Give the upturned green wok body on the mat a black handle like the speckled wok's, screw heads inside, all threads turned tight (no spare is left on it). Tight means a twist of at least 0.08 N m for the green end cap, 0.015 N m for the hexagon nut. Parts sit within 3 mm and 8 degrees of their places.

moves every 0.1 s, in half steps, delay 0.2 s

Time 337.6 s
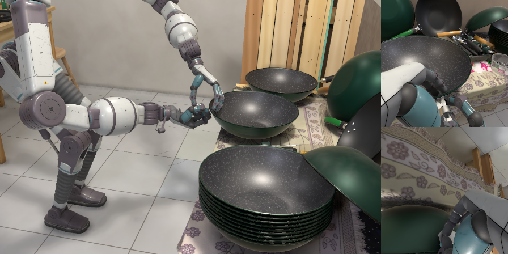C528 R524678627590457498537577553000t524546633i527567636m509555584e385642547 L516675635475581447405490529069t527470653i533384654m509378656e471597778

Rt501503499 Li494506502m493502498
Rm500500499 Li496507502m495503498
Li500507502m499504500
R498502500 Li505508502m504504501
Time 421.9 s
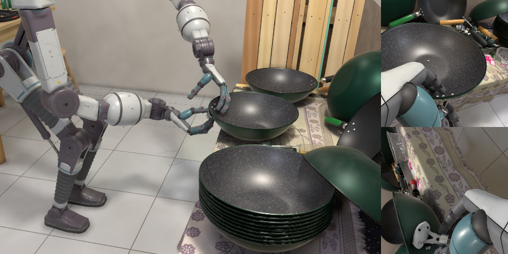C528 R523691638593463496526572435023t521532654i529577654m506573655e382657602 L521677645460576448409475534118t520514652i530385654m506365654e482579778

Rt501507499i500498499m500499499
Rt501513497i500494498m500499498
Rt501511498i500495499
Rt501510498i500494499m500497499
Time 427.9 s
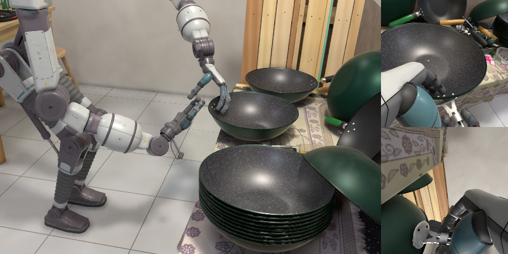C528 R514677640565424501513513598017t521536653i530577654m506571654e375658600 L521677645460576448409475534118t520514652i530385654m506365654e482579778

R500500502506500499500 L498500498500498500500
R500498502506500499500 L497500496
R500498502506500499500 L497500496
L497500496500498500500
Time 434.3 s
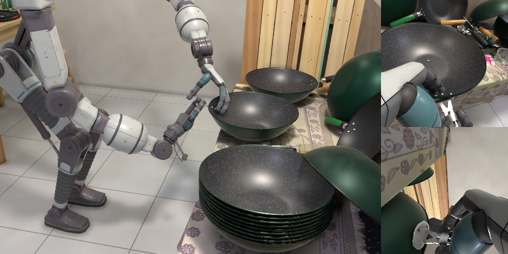C528 R515678641558419493517504598017t521536653i530576654m506570654e383657606 L521677644461576448409475532118t520514652i533385655m505366654e481580779

Li495505499
R500498500 Li493497498
R500500498 Li493493497
R499500496 Li493493497
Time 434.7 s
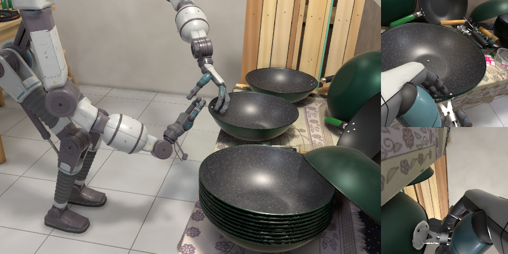C528 R515678641558419493517504598017t521536653i530576654m506570654e383657606 L521676643461576447409475532116t520514652i532389656m506366654e481580779

R501502496 Li495495497
Li499499499
R502502500 Li504504502
R502502502 Li507507503
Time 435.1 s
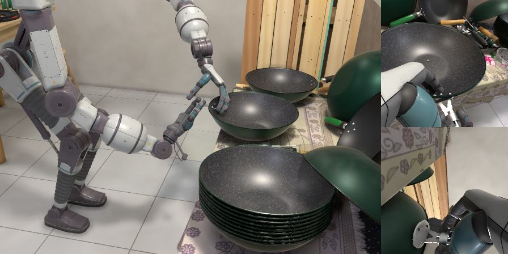C528 R515678641558419493517504598017t522536653i530577654m506570654e383657606 L520677644461576448409475532119t520514652i524380652m506366654e480580779

Li507507503
R500500502 Li507507503
R500498502 Li504508502
R500498500 Li500507502
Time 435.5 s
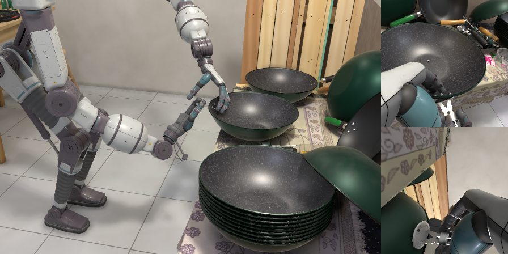C528 R515679641558419493517504598017t521536653i530577654m506570654e383657606 L520677644461576448409475532118t520514652i532384655m506366654e481580779

Li494504500
R500500498 Li493498498
Li493493497
Li493493497
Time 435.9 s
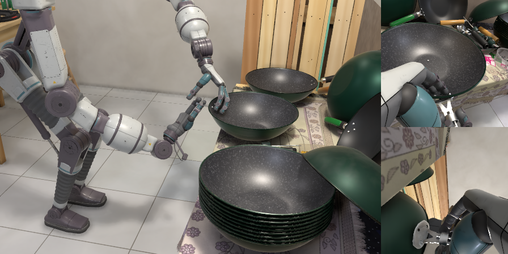C528 R515678641558419493517504598017t521536653i530577654m506570654e383657606 L520676643461576448409475532116t520514652i533389656m506366654e481580779

R502502500 Li494494497
Li497498498
Li503503500
Li507508503
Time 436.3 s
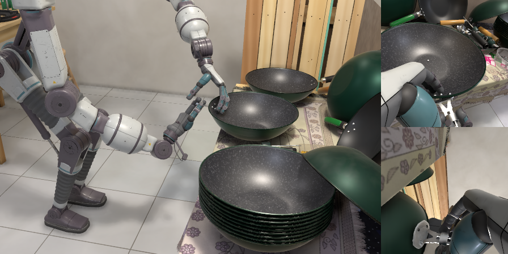C528 R515678641558419493517504598017t521536653i530577654m506570654e383657606 L520677644461576448409475532119t520514652i525380652m506366654e480580779

Li507507503
Li507507503
Li505507503
Li501507502
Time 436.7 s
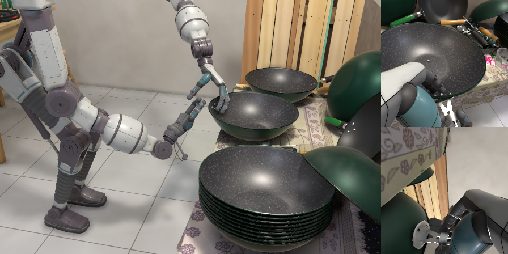C528 R515678641558419493517504598017t521536653i530577654m506570654e383657606 L520677644461576448409475532118t520514652i532385654m506366654e481580779

Li496504501
Li493501499
Li493494497
Li493493497
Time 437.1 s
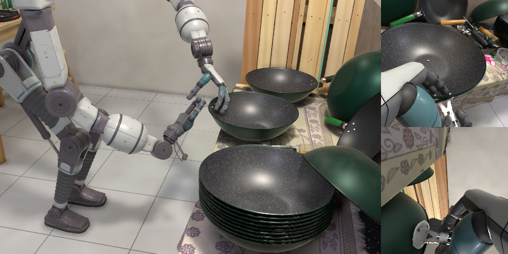C528 R515678641558419493517504598017t521536653i530577654m506570654e383657606 L520676643461576448409475532117t520514652i532388656m506366654e481580779

Li493493497
Li496497498
Li501502499
Li506508502m499500500
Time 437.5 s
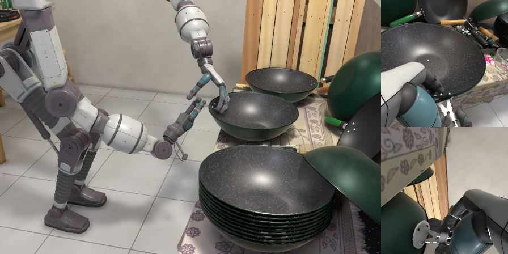C528 R515678641558419493517504598017t521536653i530577654m506570654e383657606 L520677644461576448409475532119t520514652i525380653m506366654e480580779

Li507510503
Li507507503
Li506507503
Li503506502
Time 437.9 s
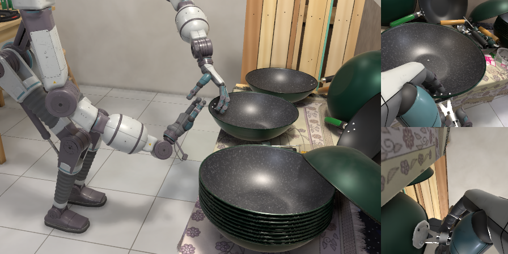C528 R515678641558419493517504598017t521536653i530577654m506570654e383657606 L520677644461576448409475532118t520514652i531385654m506366654e481580779

Li497508501
Li493504499m501500500
Li493498498
Li493493497
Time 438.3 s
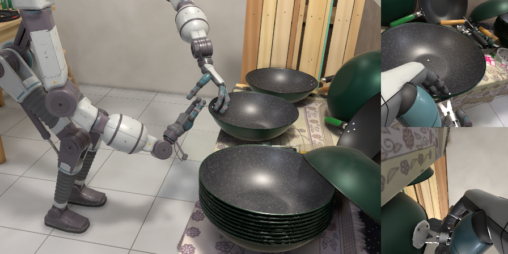C528 R515678641558419493517504598017t521536653i530577654m506570654e383657606 L520676643461576447409475532115t520514652i533391656m506365654e481580779

Li493493497
Li494495497m499500500
Li499501499
Li505507501
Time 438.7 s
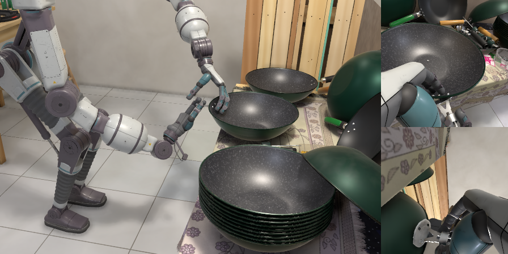C528 R515678641558419493517504598017t522536653i530577654m506570654e383657606 L520677644461576448409475532119t520514652i526383653m506365654e481580779

Li507508503
Li507507503
Li506507503
Rt501511498m500498499 Li504507502
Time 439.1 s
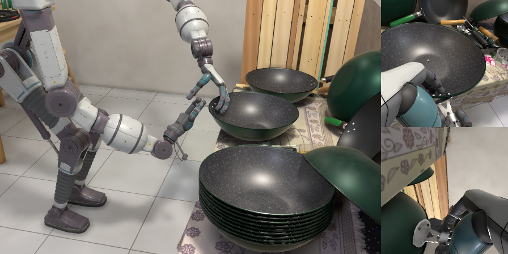C528 R515678641558419493517504598017t522536653i530577654m506570654e383657606 L520677644461576448409475532117t520514652i530387654m506365654e481580779

Li500505501
Rt501507498i500492498m500499499 Li500500501m500494499
Li500496501m500487497
Li500493500
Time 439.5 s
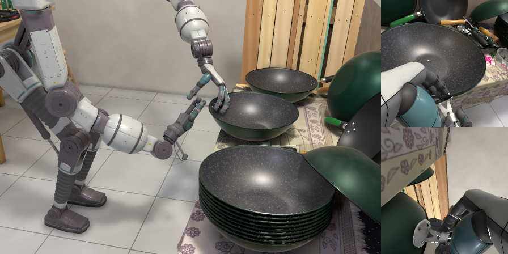C528 R515678641558419493517504598016t521536653i530577654m506570654e383657606 L520677644461576448409475532115t520514652i535392656m506365654e481580779

Ri499492498 Li500488498m500491498
Li499493498m500495499
Li497498499
Li496502499m500498499
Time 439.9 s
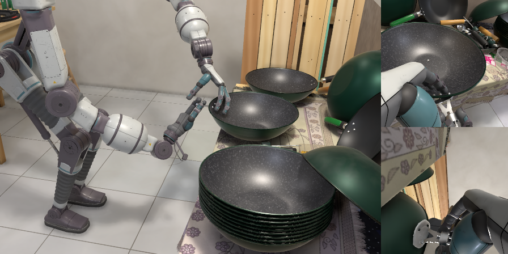C528 R515678641558419493517504598017t521536653i530576654m506570654e383657606 L520677644461576448409475532119t520514652i535380655m505351651e480580779

hold
Lm500499500
Li499500500
hold
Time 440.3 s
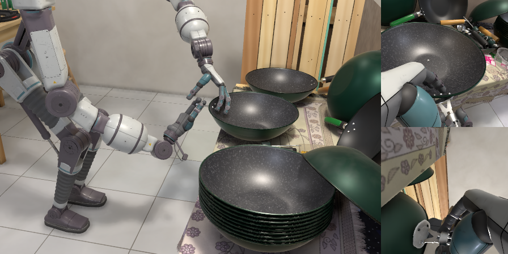C528 R515678641558419493517504598017t521536653i530576654m506570654e383657606 L520677644461576448409475532119t520514652i531383654m505349650e481580779

hold
hold
hold
R500496502505504505500 L503498505
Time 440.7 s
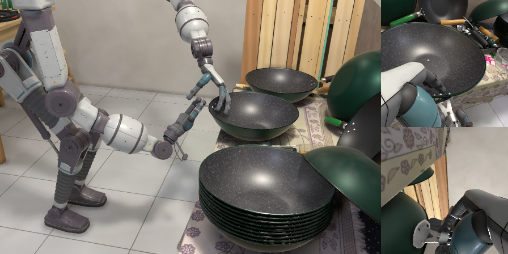C528 R515678641558419493517504598017t521536653i530576654m506570654e383657606 L520677644461576448409475532119t520514652i530382654m505349651e481580779

R501492506509506513500e469504510 L506498509500502500500
R500490508511508514500e464504503 L505498507
R499490506511508514500e465504507
R501490506511508516500t501509498i500492497e464502515
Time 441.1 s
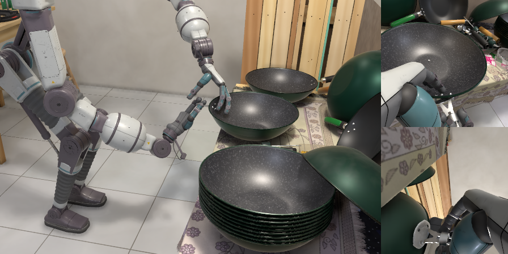C528 R515677642562423488520501598017t521536653i530576654m506570654e378658607 L521676645460576448409475533119t520514652i530382655m505349651e481579779

R503490505509508515500e467500511
R501494504506506509500e482500504 L498500502
L496502503
Rt502507499i499493498m500501500
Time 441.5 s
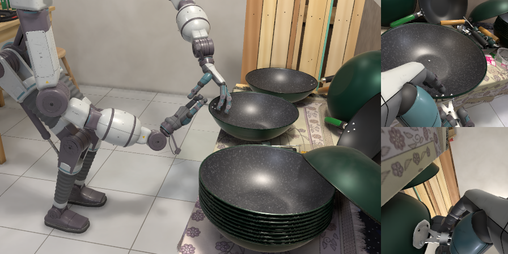C528 R516676642569431478526496596017t521536653i530576654m506570654e372658610 L521676645460576448409475533119t520514652i530382655m505349651e481579779

hold
L500500500
hold
Rt501505499i500495499m500499500
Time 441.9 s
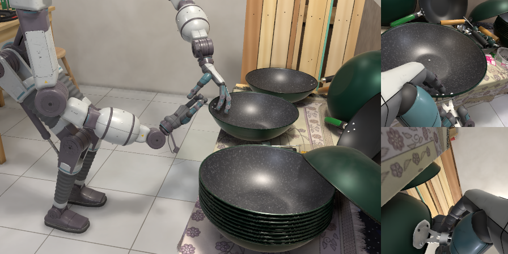C528 R516676642569431478527496596017t521536653i530576654m506571654e372658609 L521677645460576448409475533119t520514652i530382655m505349651e481579779

Rt501504499i500496499
R500502500500500498500
R500504500498500492500t501506499i500494498
R500504500498500490500t501507498i500493498
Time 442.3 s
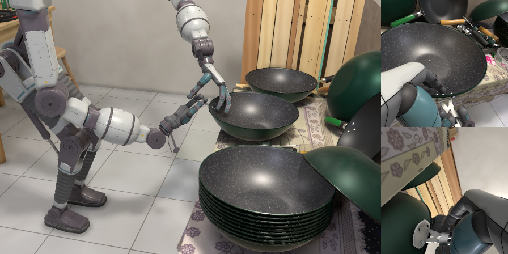C528 R516676642569431478526496596018t521535653i530576654m506571654e372658609 L521677645460576448409475533119t520514652i530382655m505349651e481579779

R500506500498500490500t501508498m500499499e526500497
R502504500500502488500t501507499i500494499e531500492
R502504500500502488500t501505500i500495499m500499500
R500504500498500492500t501506499i500494498e523498491
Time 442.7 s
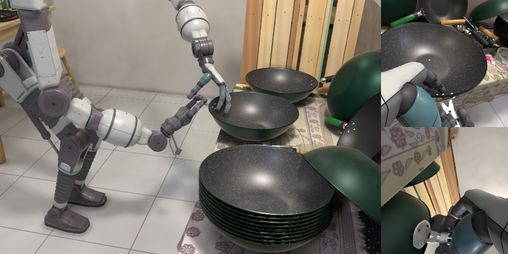C528 R516677642564426479526495596017t521536653i530576654m506570653e378658609 L521677645460576448409475533119t520514652i530382655m505349651e481579779

R500502500t502508499i499493498e511498492 Li499500500
Rt502509498m500498499
Rt502510498i499492498m500497499
hold
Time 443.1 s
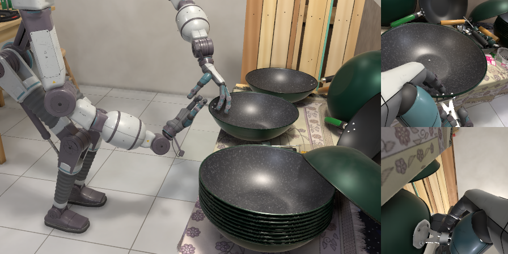C528 R516677642560423479526494596017t521536653i530576654m506570654e381658608 L521677645460576448409475533119t520514652i530382654m505349651e481579779

Li500500501
Ri500493498 Li501501501
R500502502t500506499i500492498m500499500 Li501503501
R500502502504500499500t500506499 Li501504500
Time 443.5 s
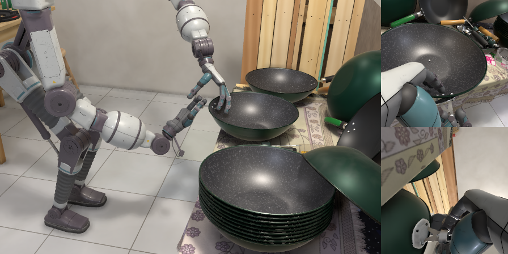C528 R516677642560423479526494596010t522540653i529574654m506567653e381658608 L521677645460576448409475533119t520514652i529381655m505349651e481579779

R500500500506498499500t500502500i500495499 Li501502500
R500500500502500500500i500498500 Li500500499
R500500500496502501500m500499501 Li499499499
R500502502492504502500 Li499499499
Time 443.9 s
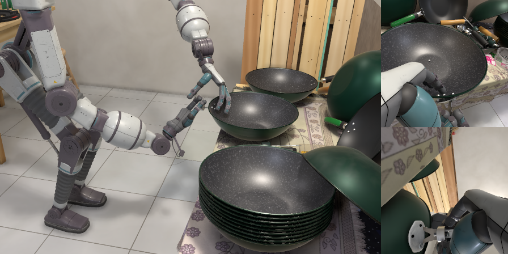C528 R516677643560423478526492596003t522544652i529568653m506566653e381658608 L521677645460576448409475533119t520514652i531383655m505349651e481579779

R502502500492502502500t500501500i500498499m500498500 L500500500i499499500
R500500500498500500500t500503499i500499500
R500498498504498499500
Rt500503499m500499500
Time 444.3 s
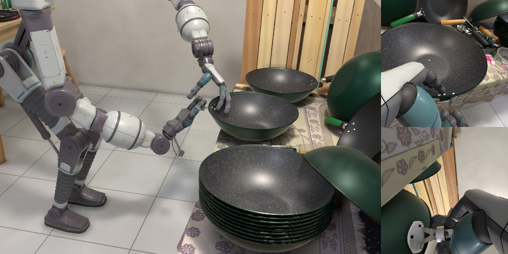C528 R516677643560423480527496596001t522544652i529567653m506565654e380658608 L521677645460576448409475533119t520514652i530382654m505349651e481579779

R500500500
Ri500499500
Rt500502500
Rt500501500
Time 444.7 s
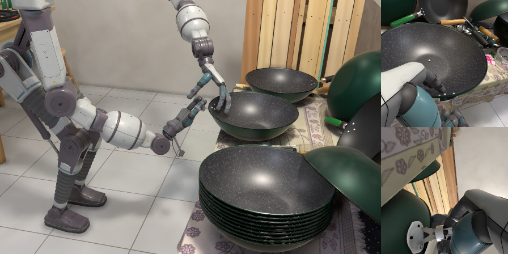C528 R516677643560423479527494596000t522547651i529567653m506564653e381658608 L521677645460576448409475533119t520514652i530382654m505349651e481579779

Rt500495501i500505501m500506501 L500500500500500502500
Rt500485502i500516501m500516501 L500498498
Rt500479502i500522501m500521501 L502498498500498502500
Rt500482501i500519501m500516500 L502498498501498504500
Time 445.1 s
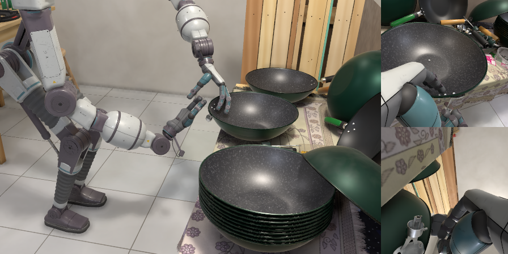C528 R516677643560423479527494596002t522545652i529569654m506567654e381658608 L521676645460575448409474533119t520514652i530382654m505349651e481579779

Ri500511500m500514500 L500498498
L500498498503500504500
R500504498491506508500 L500498498
R498508498482512514500 L502496498500500502500
